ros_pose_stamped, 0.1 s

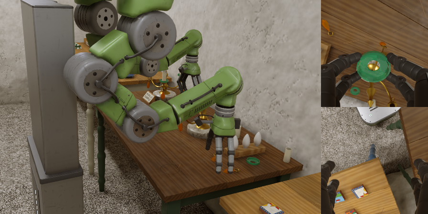R 360 -187 223, 0 0 -100, 39 92 0, 126, tips 18 -74 147, 18 74 147, -18 74 147, -18 -74 147. L 583 347 257, -1 -1 -100, -36 93 0, 39, tips 19 26 146, 18 -29 146, -18 -30 146, -18 27 146. Base. Camera -255 -902 722, 45 82 -34, 88 -46 5
right_pose: {position: {x: 0.3603, y: -0.1871, z: 0.2229}, orientation: {x: -0.201, y: -0.980, z: -0.001, w: 0.001}}
right_gripper: {position: 0.1261}
right_thumb: {thumb_x: 0.0184, thumb_y: -0.0739, thumb_z: 0.1467}
right_index: {index_x: 0.0184, index_y: 0.0737, index_z: 0.1467}
right_middle: {middle_x: -0.0184, middle_y: 0.0737, middle_z: 0.1467}
right_ring: {ring_x: -0.0184, ring_y: -0.0737, ring_z: 0.1467}
left_pose: {position: {x: 0.5826, y: 0.3469, z: 0.2573}, orientation: {x: 0.184, y: -0.983, z: 0.003, w: 0.005}}
left_gripper: {position: 0.0389}
left_thumb: {thumb_x: 0.0190, thumb_y: 0.0263, thumb_z: 0.1462}
left_index: {index_x: 0.0184, index_y: -0.0287, index_z: 0.1463}
left_middle: {middle_x: -0.0184, middle_y: -0.0300, middle_z: 0.1465}
left_ring: {ring_x: -0.0184, ring_y: 0.0272, ring_z: 0.1461}
base: {forward: 0.0000, left: 0.0000, turn_left: 0.000}

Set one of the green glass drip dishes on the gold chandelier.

right_pose: {position: {x: 0.3605, y: -0.1871, z: 0.2234}, orientation: {x: -0.202, y: -0.979, z: -0.001, w: 0.001}}
right_index: {index_x: 0.0184, index_y: 0.0736, index_z: 0.1467}
right_middle: {middle_x: -0.0184, middle_y: 0.0736, middle_z: 0.1467}
right_ring: {ring_x: -0.0184, ring_y: -0.0736, ring_z: 0.1467}
left_pose: {position: {x: 0.5938, y: 0.3780, z: 0.2490}, orientation: {x: 0.205, y: -0.979, z: 0.001, w: 0.000}}
left_gripper: {position: 0.0240}
left_thumb: {thumb_x: 0.0187, thumb_y: 0.0157, thumb_z: 0.1434}
left_index: {index_x: 0.0184, index_y: -0.0116, index_z: 0.1415}
left_middle: {middle_x: -0.0184, middle_y: -0.0115, middle_z: 0.1416}
left_ring: {ring_x: -0.0184, ring_y: 0.0107, ring_z: 0.1412}
